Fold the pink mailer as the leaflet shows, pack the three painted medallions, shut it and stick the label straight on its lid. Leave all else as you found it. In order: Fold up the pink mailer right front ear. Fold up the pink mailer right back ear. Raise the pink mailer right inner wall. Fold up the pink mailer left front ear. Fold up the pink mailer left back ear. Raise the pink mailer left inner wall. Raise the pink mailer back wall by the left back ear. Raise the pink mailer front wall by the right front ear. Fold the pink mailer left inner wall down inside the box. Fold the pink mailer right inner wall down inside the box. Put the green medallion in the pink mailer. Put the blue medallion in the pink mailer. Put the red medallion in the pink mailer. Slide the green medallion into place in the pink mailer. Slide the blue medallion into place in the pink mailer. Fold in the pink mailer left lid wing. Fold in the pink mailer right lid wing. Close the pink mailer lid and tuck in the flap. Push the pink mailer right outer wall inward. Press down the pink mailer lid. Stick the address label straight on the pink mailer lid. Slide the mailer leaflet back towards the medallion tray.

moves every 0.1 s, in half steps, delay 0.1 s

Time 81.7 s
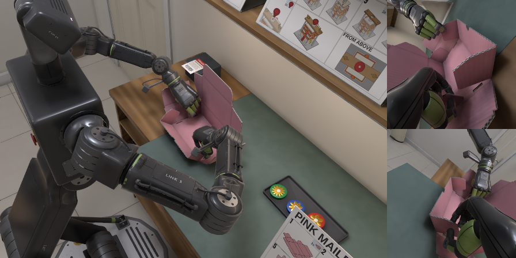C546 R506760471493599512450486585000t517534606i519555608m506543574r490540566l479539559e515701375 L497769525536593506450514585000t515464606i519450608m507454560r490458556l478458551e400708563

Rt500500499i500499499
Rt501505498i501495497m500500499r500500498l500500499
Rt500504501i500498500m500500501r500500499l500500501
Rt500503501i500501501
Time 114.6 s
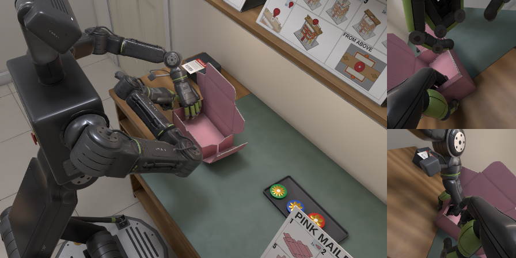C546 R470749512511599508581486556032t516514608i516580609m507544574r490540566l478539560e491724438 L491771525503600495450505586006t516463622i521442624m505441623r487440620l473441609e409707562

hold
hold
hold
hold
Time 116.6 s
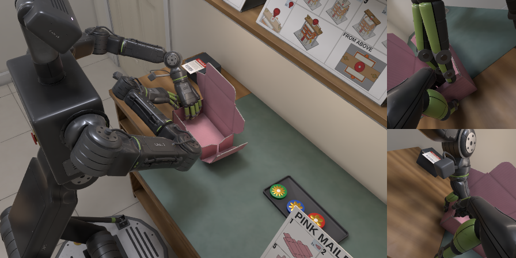C546 R469751514511599508581486557096t515489623i521605624m504603625r488600623l472597606e491724438 L491771525503600496450505587006t516463622i521442624m505441623r488440620l473441609e409707562

R503512497 Lt501491497i499506498m500504499r500500501
R506526496l500502499 Lt501493498i499505498m500503499
R507530494 L499512497t501495499i499504499m500502499
R502526494 L498514499t500496499i500503499r499500500
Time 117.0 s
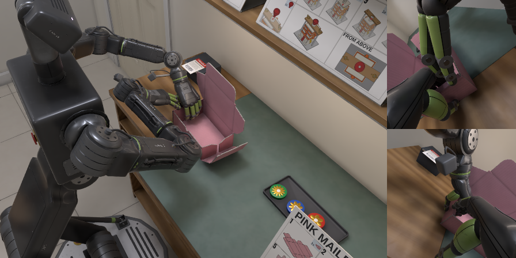C546 R470755514511599508581486557096t515488623i521606624m504606625r488607622l472604602e491725437 L491771524503600496450505587007t516464623i521442624m504441623r488440621l473442609e409707562

R501530494 L498512499t500494499i500504500m500503500
R502536494 L501508498i500503500m500502500l500499500
R504540495m500498502 L501510498t501495499i500502500
R507546494e500506489 L501512498t501494499i500502500m500503500
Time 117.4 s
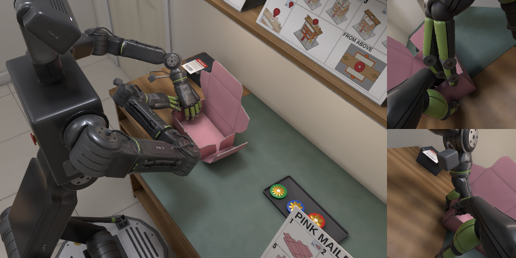C546 R469757513515598512581481556096t515488623i521606624m504610623r488607622l472604602e491726436 L491772524503600496450505586006t515464623i520444624m504443623r487440621l473442609e409708561

R509550495m501495504 L500514500
R511554496m501493505 Ll500499500
R512554497m501491506 L500514500t501492498
Rm501489507 Li500502500m500503499
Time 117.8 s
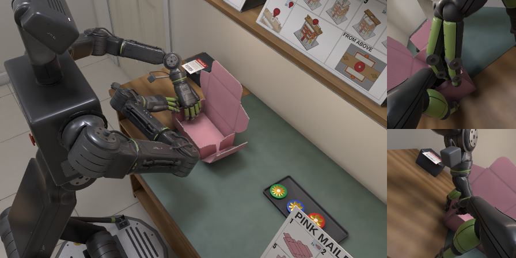C546 R469758513519597515580476555096t515488623i521606624m503613621r488607622l472604602e490726435 L491772524504600496450505586006t515465624i520444624m504444624r487440621l473441609e409708561

Rm502488508
Rm502487509 Ll500499500
Rm502485509
Rm502484508
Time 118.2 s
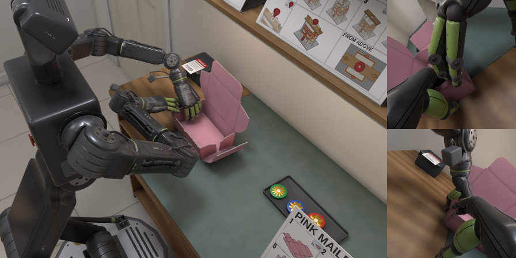C546 R469758513520597516580474555096t515488623i521606624m503612622r488607622l472604602e490726436 L491772524504600496450505586005t515465624i520445624m504444624r487440621l473440609e409708561

Rm502483507
Rm503482507
Rm503481507
Rm503481507
R505502504500500500500t500503501i500497501m502476506r500496500l500498501 L505502504500500500500
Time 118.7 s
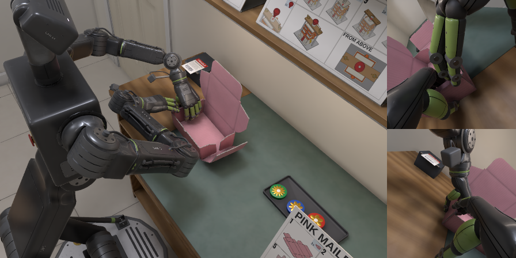C546 R469758513521596516580473554096t515488623i521606624m504611625r488607622l472604602e490726436 L491772524504600496450505586005t515465624i520445624m504444624r487440621l473439609e409708561

Rm502475505
Rm500479501
Rm501487500
Rm501490500
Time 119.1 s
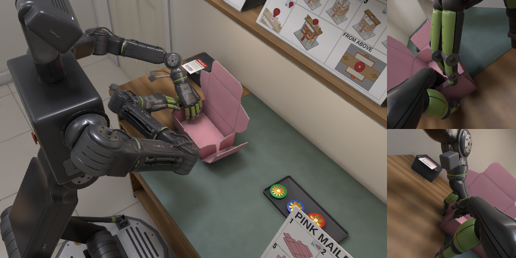C546 R470756515525595519579469553094t515491624i521603625m505597629r488603622l472602603e490726437 L491772525503600495450506586005t517464624i521444625m504444624r487440621l473439609e409708561

Rm501491499l500499501 Lt499492498i500504499m500504499l500499500
R499514493m500491499
R500514489m500491499l501500500e496514485
R499512487m500491499e493520482
